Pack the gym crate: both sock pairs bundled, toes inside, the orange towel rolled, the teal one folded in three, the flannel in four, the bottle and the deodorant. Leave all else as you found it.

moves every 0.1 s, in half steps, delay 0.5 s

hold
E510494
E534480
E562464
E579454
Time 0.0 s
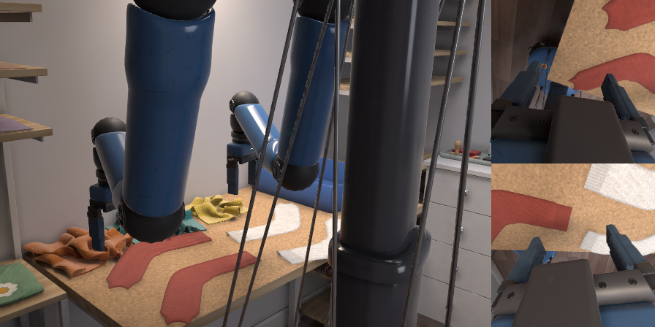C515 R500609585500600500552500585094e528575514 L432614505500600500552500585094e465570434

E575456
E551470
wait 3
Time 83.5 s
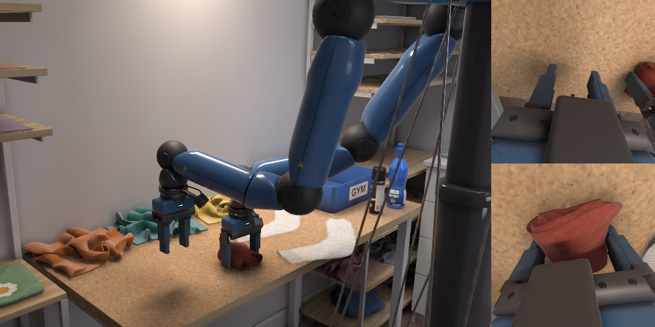C515 R499655565501600501577499564089e574572567 L459633537500600499571501570048e529584502

R497506497497500503497
hold
R500506497497500500497
hold
R498506499497500503497
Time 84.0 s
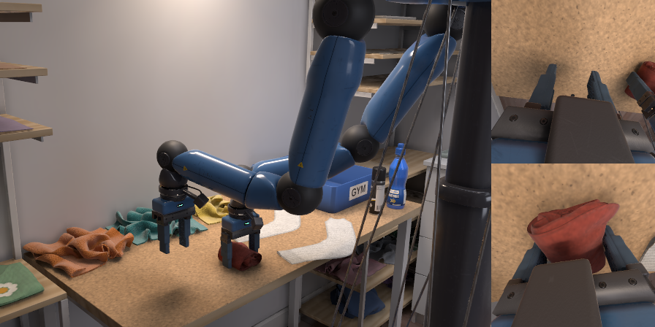C515 R499655565501600501577499564082e575572567 L459633537500600499571501570048e529584502

hold
R498506496497498503497
hold
R500506497497500500497
hold
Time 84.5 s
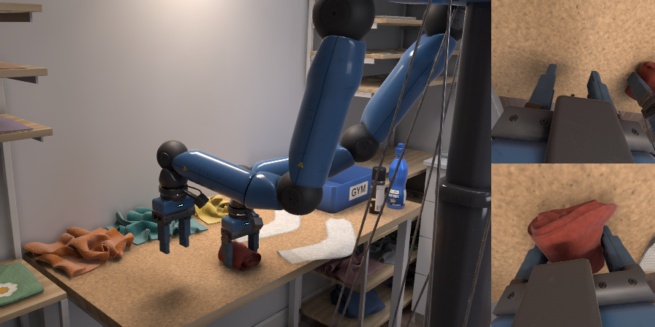C515 R499655565501600501577499564077e574572567 L458633537500600499571501570048e529584502

R498506499499500502497
hold
R500506497496500502497
hold
R500506497499500502497
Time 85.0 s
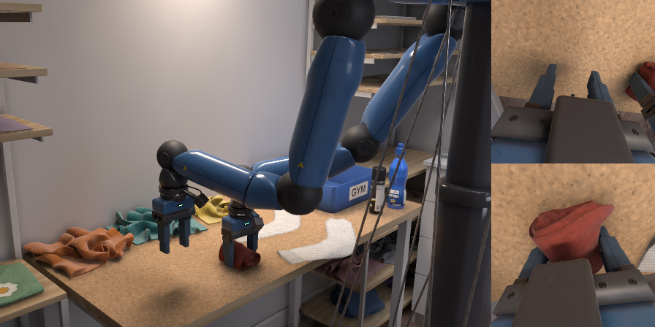C515 R499655565500600501577499564070e575572567 L459633537500600499571501570048e529584502

hold
R500506497499498502497
hold
R500506497497500500497
hold
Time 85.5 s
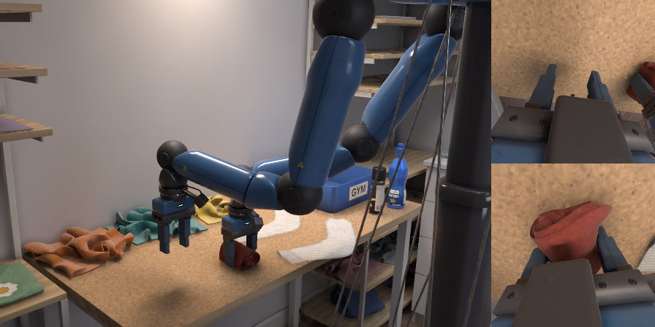C515 R499655565500600500577500564065e575572567 L459633537500600499571501570048e529584502

R498506499497500500497
hold
R500506497499500502497
hold
R498506499499498502497
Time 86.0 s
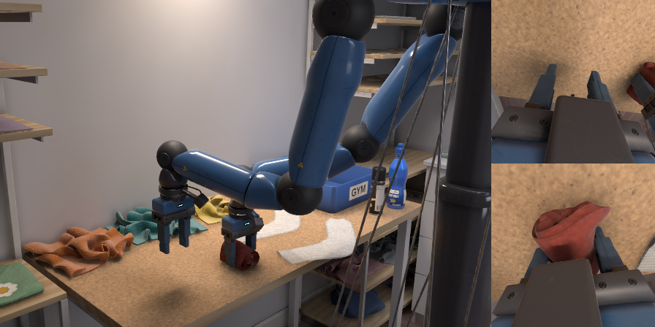C515 R499655565500600501577499564058e575572567 L458633537500600499571501570048e529584502

hold
R500506497499500502497
hold
R500506497497500500497
hold
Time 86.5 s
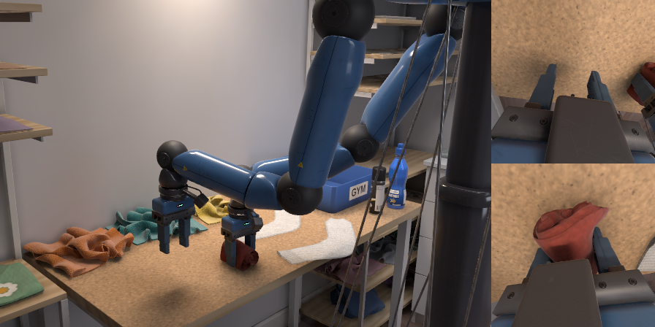C515 R499655565500600501577499564054e575572567 L458633537500600499571501570048e529584502

R500506500499500502497
hold
R500506497499498502497
hold
R500506497497500500500
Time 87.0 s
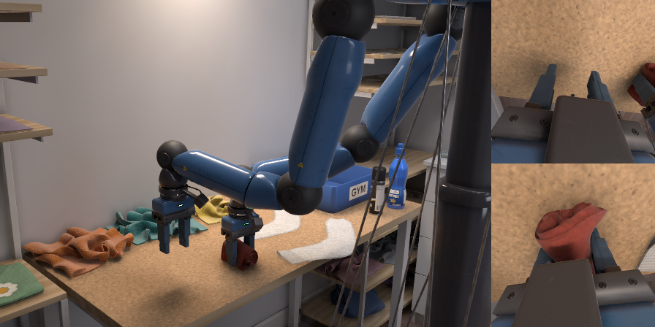C515 R499655565500600501577499564048e575572567 L458633537500600499571501570048e529584502

R500506497497500500497
hold
hold
hold
hold
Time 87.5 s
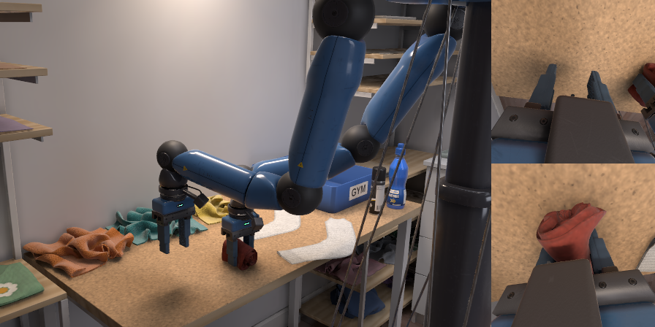C515 R499655565500600501577499564044e575572567 L458633537500600499571501570048e529584502

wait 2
R500502500
R500498500
R500498500499500502497
R500498500499500502496
R500498500500500500508
hold
R501500498500500500497
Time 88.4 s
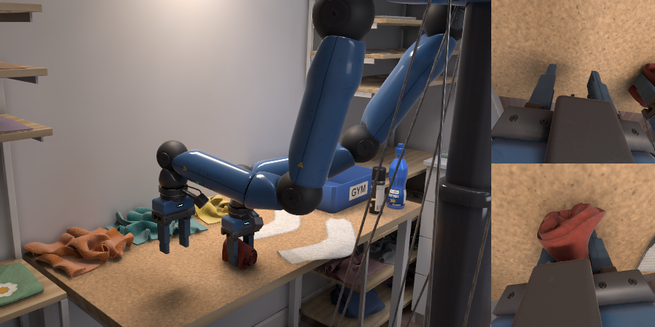C515 R499654565500600500577500564041e575572567 L458633537500600499571501570048e529584502

hold
hold
hold
hold
R500500500500500500497
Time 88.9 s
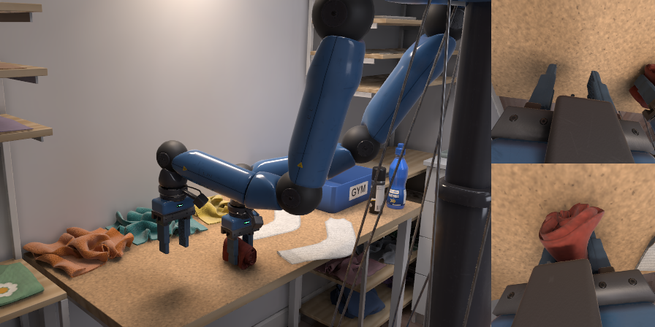C515 R499654565500600500577500564038e575573567 L458633537500600499571501570048e529584502

hold
hold
R500500500500500500497
hold
hold
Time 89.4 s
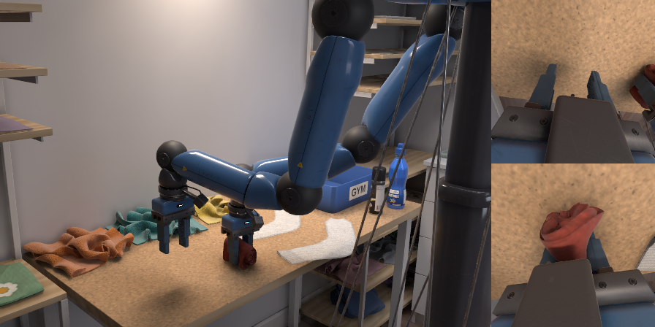C515 R499654565500600500577500564034e576573567 L458633537500600499571501570048e529584502

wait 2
R503484503
R503464505
R504446511500500500497
R508436519500500500496
R513442526500500500508
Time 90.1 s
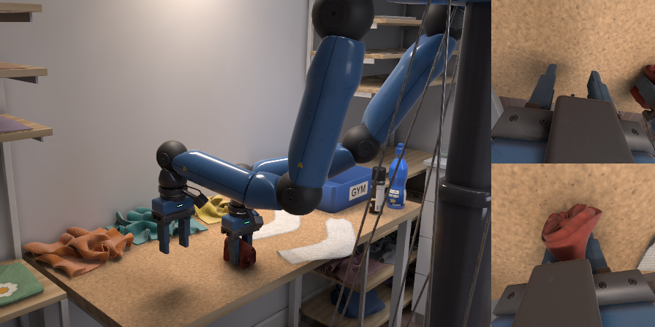C515 R499654565499600500577500564032e576573567 L458633537500600499571501570048e529584502

R516454528500498500500
R522462536
R519472534
hold
hold
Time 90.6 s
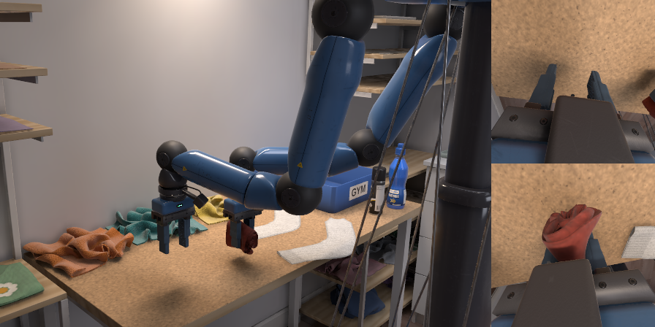C515 R500642568499600500577501564030e580575569 L458633537500600499571500570048e529584502

R498498499
hold
R500500500
hold
hold
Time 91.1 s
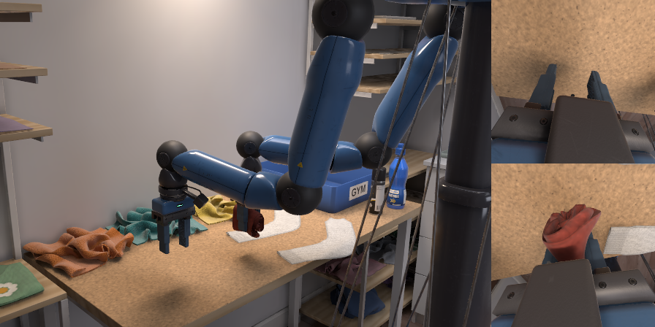C515 R504635575499600500576501565031e584577571 L458633537500600499571501570048e529584502

R512494517
R523488535
R535480555500498500500
R547476569
R551476577500498500500
R552478579501498498500
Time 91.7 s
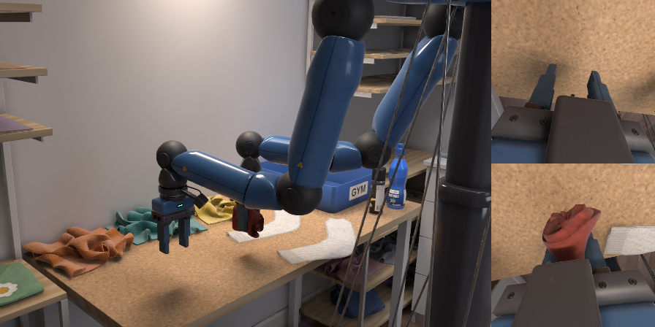C515 R504634575499600500576501565031e584577571 L458633537500600499571501570048e529584502

R551480577501498498500
R551482577501496498500
R552486576
R552488576
R553492577501498498500
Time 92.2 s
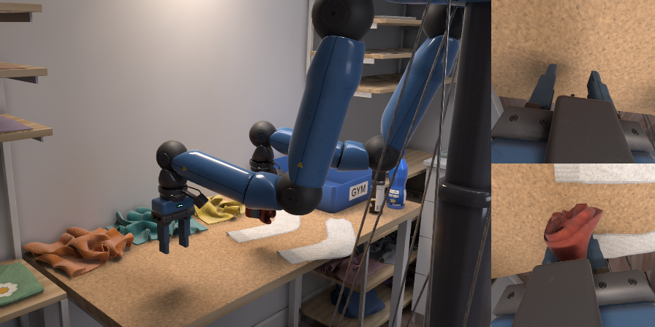C515 R514629590499600500576501566031e592580575 L458633537500600499571500570048e529584502

R552494579
R552496579500498500500
R552496579
R552498579501498498500
R552498579
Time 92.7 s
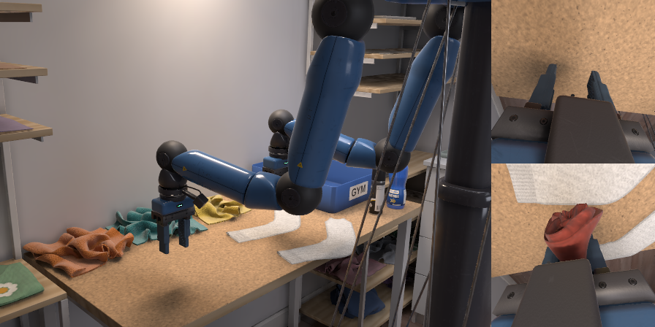C515 R528625611500600500574500567031e600582579 L458633537500600499571500570048e529584502

R552496579
R552496579500498500500
R553498577
R555498575501498498500
R555498575
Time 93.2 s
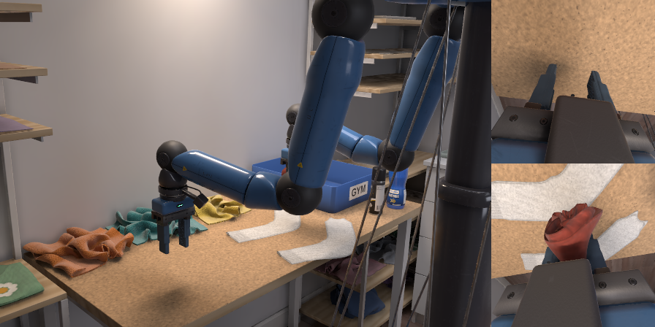C515 R543624633500600500573501569031e604582584 L458633537500600499571500570048e529584502

R557500575
R561500578
R565506579
R565514576
R560524569502498501500
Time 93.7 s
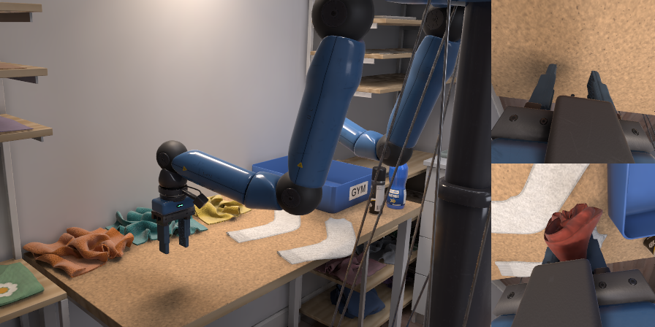C515 R557623654500600499572501570031e605581593 L458633537500600499571501570048e529584502

R540542546
R518558520501500498500
R505562504
R500554500
R498532499
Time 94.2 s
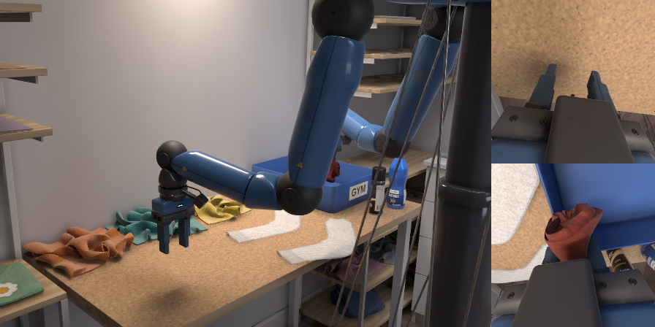C515 R574625676500600499572500570031e607577604 L458633537500600499571501570048e529584502

hold
hold
hold
hold
R500500500
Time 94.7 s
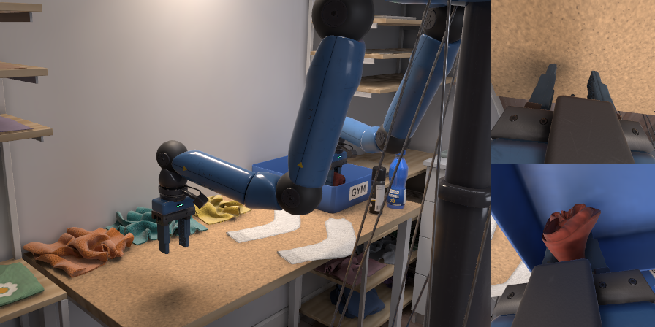C515 R580640682500600500571500570031e608576608 L458633537500600499571501570048e529584502

R500504500
R500508500
R498510499
R498510499
R498510499
R498510499
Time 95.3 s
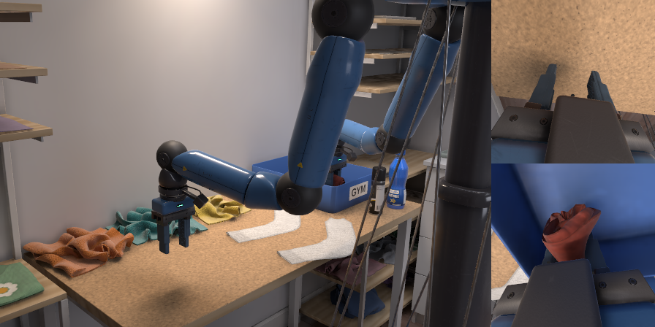C515 R580641682500600500571500570031e608576607 L458633537500600499571501570048e529584502

R498510499
R500510500
R500510500
R500510500
R500510500
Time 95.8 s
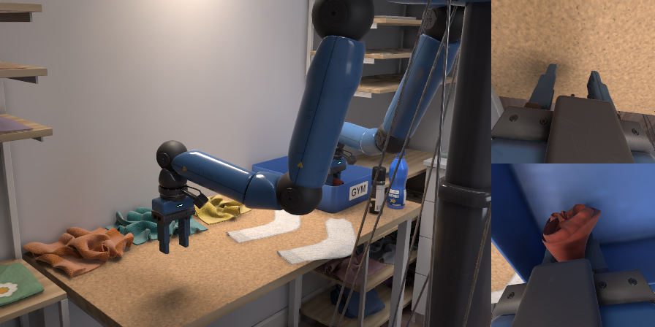C515 R579644682500600500571500570031e608576608 L458633537500600499571501570048e529584502

R500510500
R500512497
R501510498
R500510500
R500510500
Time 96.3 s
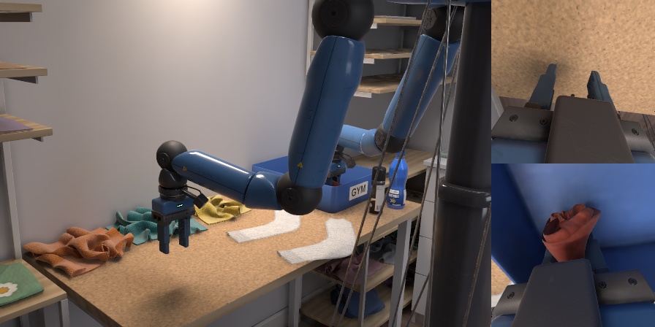C515 R579647682500600500571500570031e607576608 L458633537500600499571501570048e529584502

R500512500
R500510500
R500510500
R500510500
R500508500
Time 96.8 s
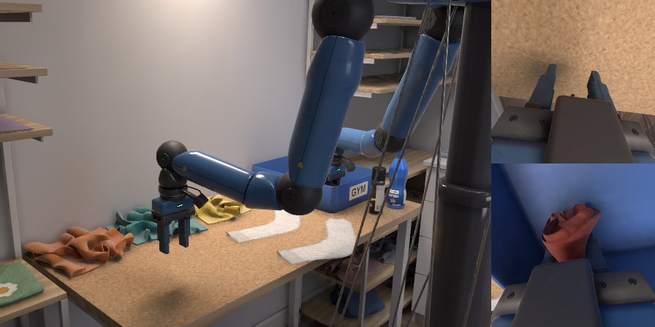C515 R579650682500600500571500570031e607575609 L458633537500600499571501570048e529584502

hold
hold
hold
hold
R501502498500500500511
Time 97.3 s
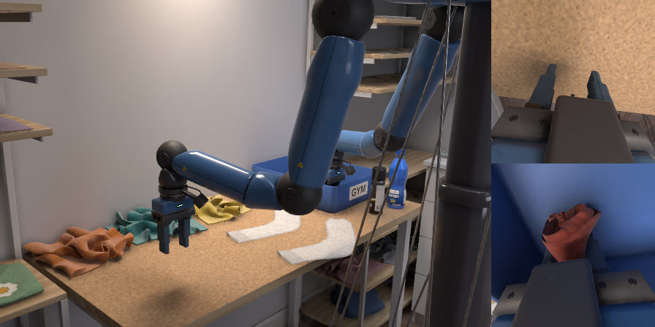C515 R579653682500600500571500570031e607575609 L458633537500600499571501570048e529584502

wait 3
R500500500500500500512
hold
R500498500500500500512
hold
R500498500500500500512
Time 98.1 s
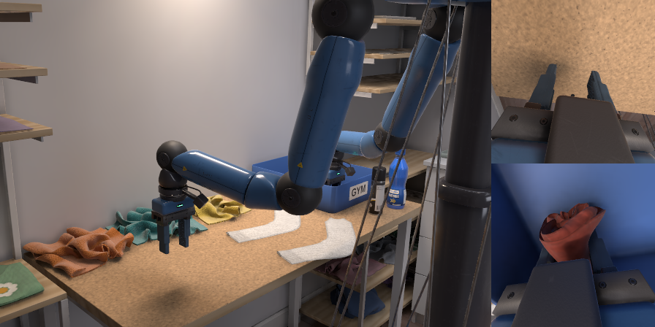C515 R579653682500600500571500570042e607575609 L458633537500600499571501570048e529584502

hold
hold
hold
hold
hold
